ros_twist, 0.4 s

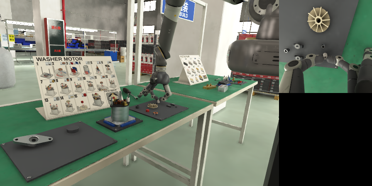R 495 -367 17, 0 0 -100, 97 -22 0, 6, tips 0 -16 158, 30 120 161, 0 13 160, -30 118 163. Base. Camera 184 688 328, 37 -90 -24, -92 -39 5

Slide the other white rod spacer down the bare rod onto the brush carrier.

twist: {linear: {x: -0.001, y: 0.002, z: 0.009}, angular: {x: 0.00, y: 0.00, z: 0.00}}
gripper: {position: 0.000}
thumb: {thumb_x: 0.000, thumb_y: 0.005, thumb_z: -0.001}
index: {index_x: 0.000, index_y: -0.018, index_z: 0.013}
middle: {middle_x: 0.000, middle_y: -0.007, middle_z: -0.003}
ring: {ring_x: 0.000, ring_y: -0.009, ring_z: 0.008}
cmd_vel: {linear: {x: 0.000, y: 0.000}, angular: {z: 0.000}}
